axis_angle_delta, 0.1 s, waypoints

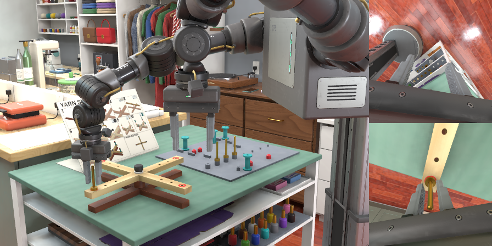R 659 -176 103, 0 0 -100, -95 32 0, 23. L 402 259 335, 0 0 -100, 96 -27 0, 60. Base. Camera 509 1138 600, -10 -97 -24, -99 11 -1

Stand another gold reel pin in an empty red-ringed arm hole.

right position: 0.0 0.0 1.1
left position: -0.1 0.0 0.0; rotation: -0.31 0.79 -0.53 0.4
base: 0.0 0.0 0.0
